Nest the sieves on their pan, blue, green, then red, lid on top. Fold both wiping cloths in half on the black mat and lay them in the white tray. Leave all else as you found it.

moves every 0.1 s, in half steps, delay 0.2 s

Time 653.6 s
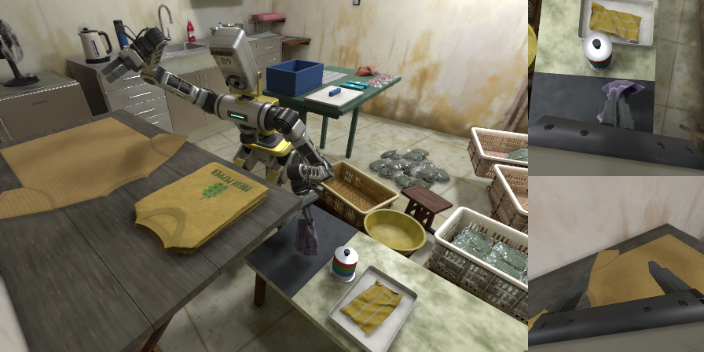C535 R360561494425546453446499584110e371577571 L541695449528590466419503441002e564680518

hold
hold
hold
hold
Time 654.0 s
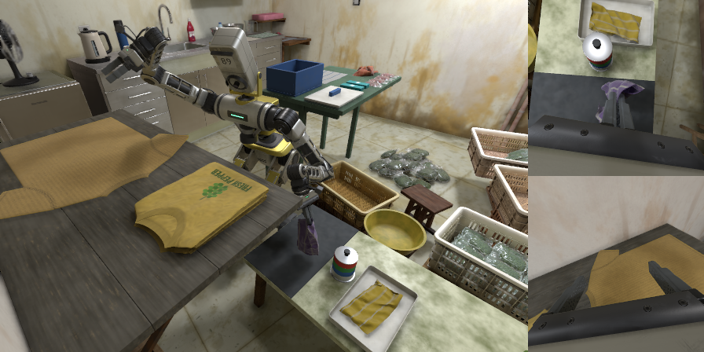C535 R360561494425546453446499584110e371577571 L541695449528590466419503441002e564680518

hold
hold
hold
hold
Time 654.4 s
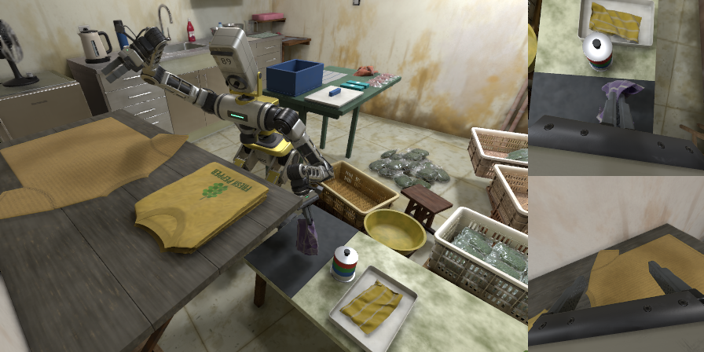C535 R360561494425546453446499584110e371577571 L541695449528590466419503441002e564680518

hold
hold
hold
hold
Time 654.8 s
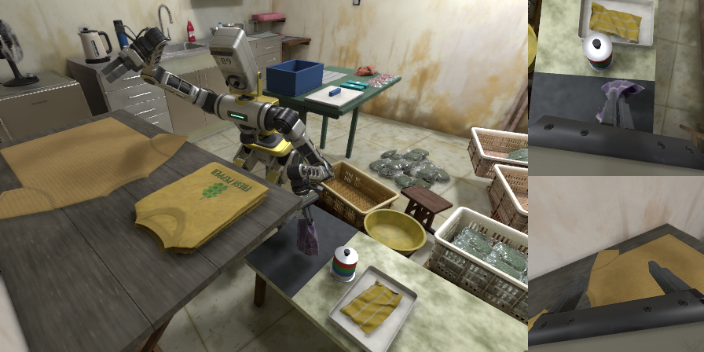C535 R360561494425546453446499584110e371577571 L541695449528590466419503441002e564680518

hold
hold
L501500492498500502500
L501498482495498505500
L504496468492496509500
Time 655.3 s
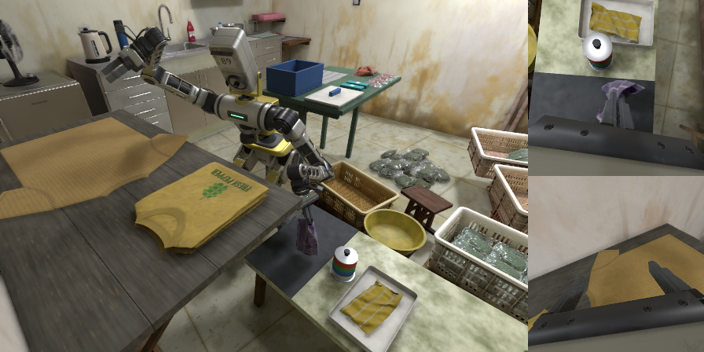C535 R360561494425546453446499584110e371577571 L541695449528590466419503441002e564680518

L506494456490494512500
L509492441487492514500
L515490430485490516500
L523488419485490516500
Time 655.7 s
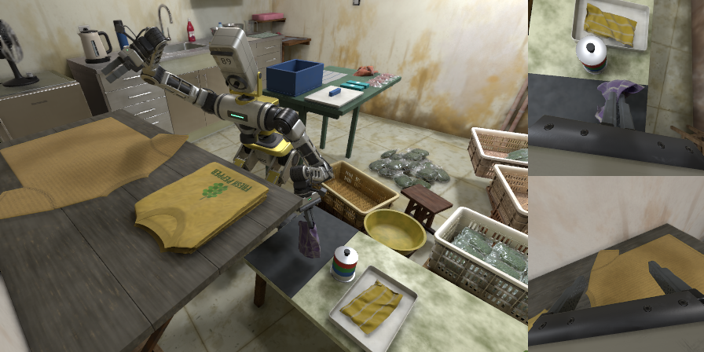C535 R360561494425546453446499584110e371577571 L542694443523590463421495439002e563680516

L530488412485492516500e487498459
L539490410487492514500e488494455
L545492411488492510500e494486454
L554492414491494504500e502476454
